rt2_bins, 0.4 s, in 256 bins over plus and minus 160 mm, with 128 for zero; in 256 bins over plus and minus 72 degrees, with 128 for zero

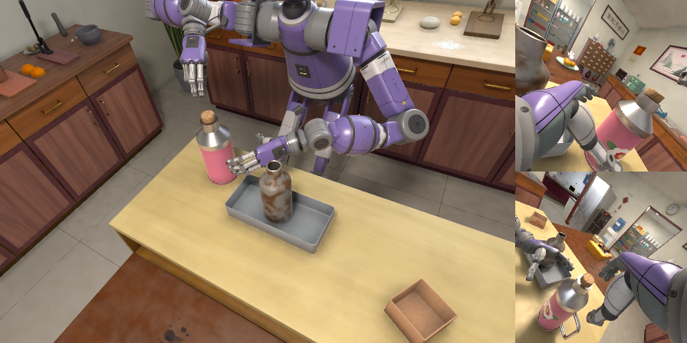R 434 -131 297, 26 6 -96, 84 49 26, 73, tips 15 3 124, 23 91 125, 7 90 126, -10 40 66. L 476 16 146, 0 -94 -34, -100 3 -8, 96, tips 16 26 115, 21 -119 116, 4 -120 117, -12 -120 113. Base. Camera 1003 462 786, -54 -41 -73, -52 85 -10

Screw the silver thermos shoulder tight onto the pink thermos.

0 128 128 128 128 128 128 61 128 128 128 128 128 128 128 128 128 128 128 128 128 129 129 128 128 128 1 128 128 128 128 128 128 128 128 128 128 128 128 128 128 128
